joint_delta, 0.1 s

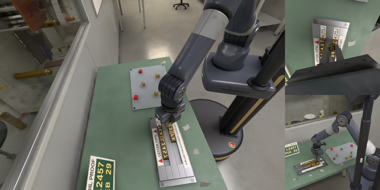R joints -60 50 80 0 50 103, 306 435 67, 0 0 -100, -67 -74 0, 20. Torso joints 527. Base. Camera 280 733 594, 27 -60 -75, -95 -30 -10

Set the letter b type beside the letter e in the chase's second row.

R454534435506529697480 B500500500
